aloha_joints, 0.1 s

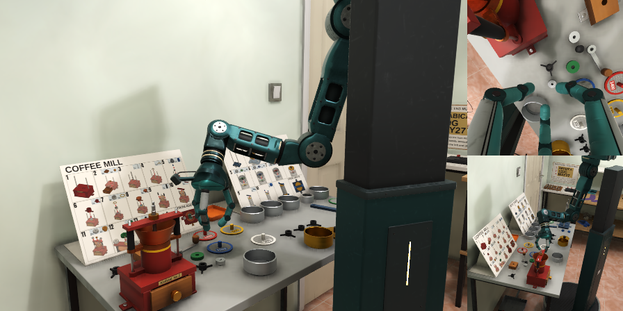R joints -68 8 99 44 -95 108, 136 364 133, -6 4 -100, 84 -53 -8, 41, tips 0 -29 152, 25 15 152, -25 14 152. Torso joints 795. Base. Camera -766 576 481, 94 -29 -18, -30 -95 -2
[-1.182, 0.135, 1.727, 0.762, -1.658, 1.891, 0.28, 0.000, -0.029, 0.152, 0.025, 0.015, 0.152, -0.025, 0.014, 0.152, 0.795, 0.000, 0.000, 0.000]

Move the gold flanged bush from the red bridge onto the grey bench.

[-1.201, 0.191, 1.838, 0.804, -1.700, 2.079, 0.28, 0.000, -0.028, 0.152, 0.025, 0.015, 0.152, -0.025, 0.014, 0.152, 0.795, 0.000, 0.000, 0.000]
